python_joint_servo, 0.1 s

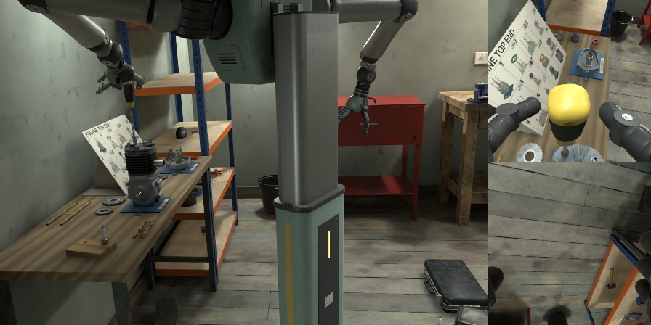R joints 84 137 -120 105 -44 7 6, 94 -634 202, 26 5 -96, 62 76 21, 117, tips 0 -68 145, 23 67 147, 0 67 147, -23 67 147. L joints 112 54 -127 122 -10 -14 -172, 591 76 445, 57 -63 -53, -75 -66 -3, 50, tips 0 35 145, 23 -102 130, 0 -33 147, -23 -102 130. Torso joints 921. Base. Camera -784 1033 596, 64 -72 -27, -76 -65 -5
right.servo_j([1.470, 2.383, -2.102, 1.826, -0.776, 0.122, 0.105])
right.gripper.move(0.117)
right.move_thumb(0.000, -0.068, 0.145)
right.move_index(0.023, 0.067, 0.147)
right.move_middle(0.000, 0.067, 0.147)
right.move_ring(-0.023, 0.067, 0.147)
left.servo_j([1.947, 0.936, -2.224, 2.132, -0.172, -0.242, -3.009])
left.gripper.move(0.050)
left.move_thumb(0.000, 0.035, 0.145)
left.move_index(0.023, -0.102, 0.130)
left.move_middle(0.000, -0.033, 0.147)
left.move_ring(-0.023, -0.102, 0.130)
torso.move(0.921)
base.move(0.000, 0.000, 0.000)

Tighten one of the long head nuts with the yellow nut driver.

right.servo_j([1.471, 2.382, -2.104, 1.824, -0.775, 0.122, 0.105])
right.gripper.move(0.118)
right.move_thumb(0.000, -0.069, 0.145)
right.move_index(0.023, 0.066, 0.147)
right.move_ring(-0.023, 0.066, 0.147)
left.servo_j([1.968, 0.913, -2.219, 2.132, -0.224, -0.253, -2.954])
left.gripper.move(0.051)
left.move_thumb(0.000, 0.034, 0.145)
left.move_ring(-0.023, -0.102, 0.129)
